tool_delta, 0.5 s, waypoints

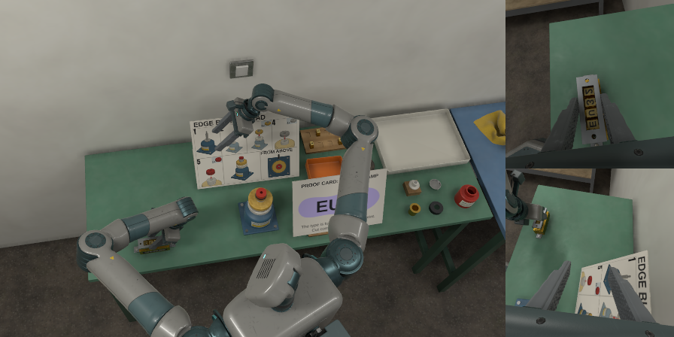R -54 1549 1007, -56 82 -10, -17 0 99, 64. L -288 1816 727, -52 85 -10, -19 0 98, 37. Base. Camera 1878, 4 87 50, 100 -4 0

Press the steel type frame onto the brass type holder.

R500500500500500500500 L497500504500500501483 B500500500
